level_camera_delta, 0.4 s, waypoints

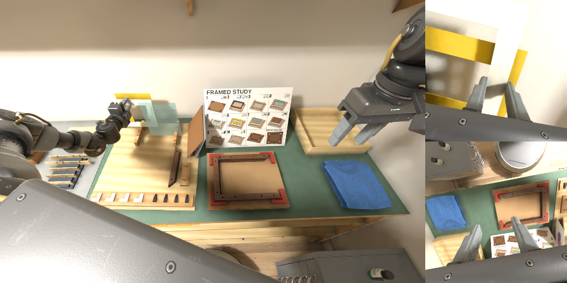R 296 302 243, 0 100 0, -100 0 -8, 50. L -412 560 671, 2 11 99, 0 -99 11, 30. Base. Head 20 52. Camera 763, 0 79 62, 100 0 0

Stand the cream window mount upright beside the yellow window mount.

R500500500 L501506503500500500470 B500500500 E500500
